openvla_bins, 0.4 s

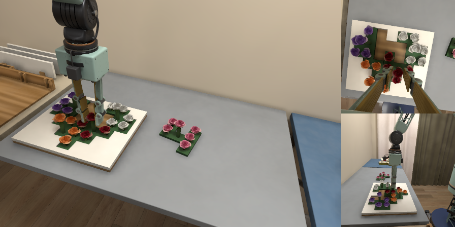R -268 9 793, -8 80 59, 96 23 -18, 39. Base. Camera 589, 8 -80 -59

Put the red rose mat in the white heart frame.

128 128 128 128 128 128 85 128 128 128
